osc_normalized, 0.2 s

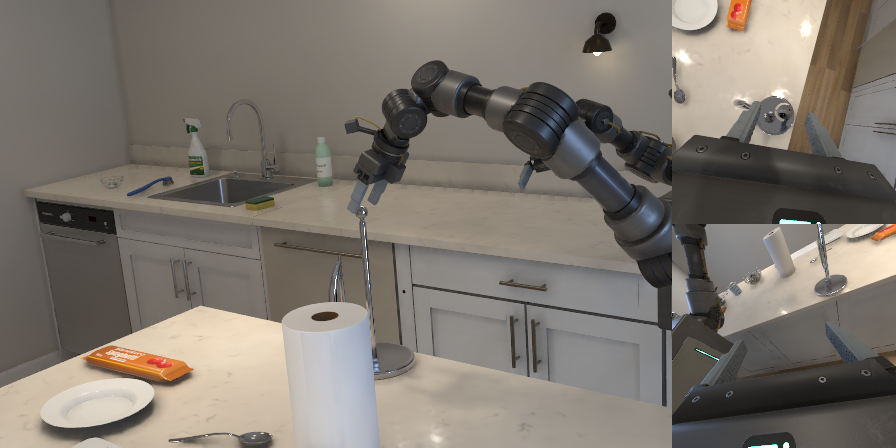R 470 -25 1212, -18 91 -37, 97 9 -23, 110. L 600 484 1264, 53 4 -85, 7 -100 0, 62. Camera -540 1865 1670, 64 -73 -24, -76 -64 -9

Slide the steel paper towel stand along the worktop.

[0.000, 0.000, 0.000, 0.000, 0.000, 0.000, -1.00, 0.034, 0.003, -0.092, 0.000, 0.000, 0.000, -0.13]
